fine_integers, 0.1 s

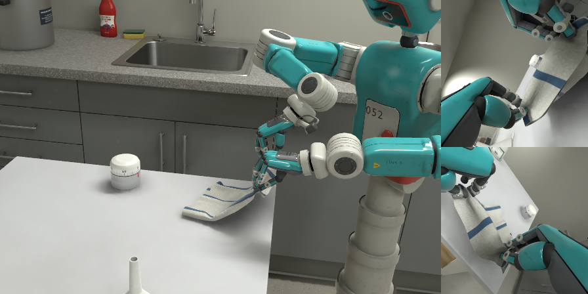R 395 -35 1015, 10 4 -99, 77 -63 5, 0, tips 11 21 83, 17 30 82, 3 32 84, -8 29 80, -17 30 72. L 473 27 1016, 43 -35 -83, -45 72 -53, 0, tips 9 -20 81, 12 -30 82, 5 -29 83, -9 -28 80, -17 -30 72. Camera 996 592 1452, -55 -71 -43, -80 60 4
39520,-3467,101546,28318,13415,1756,21,1124,2118,8296,1677,3023,8199,290,3235,8367,-844,2874,8009,-1747,2975,7230,47346,2721,101642,-8279,26084,-6878,0,942,-1992,8141,1182,-2985,8150,457,-2906,8315,-873,-2823,7990,-1746,-2983,7237

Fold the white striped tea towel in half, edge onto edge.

38724,-3202,105571,27961,13727,2417,0,1137,4102,7519,1300,2431,7899,306,2647,8074,-835,2846,7996,-1759,2960,7228,46220,3382,105640,-8451,25943,-7275,0,1118,-3281,7734,1283,-2446,7900,299,-2408,8029,-869,-2858,7985,-1818,-3044,7241
